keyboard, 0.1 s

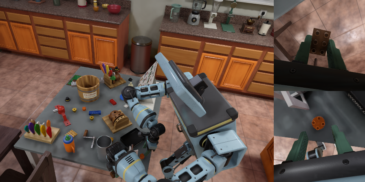R 130 1130 777, -27 96 -3, -12 0 99, 48. L -51 1074 587, 0 100 0, 58 -1 -82, 31. Base. Camera 1202, 4 63 78, 100 -7 0

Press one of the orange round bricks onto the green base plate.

R> a4 f10 s1 e2 L> x30
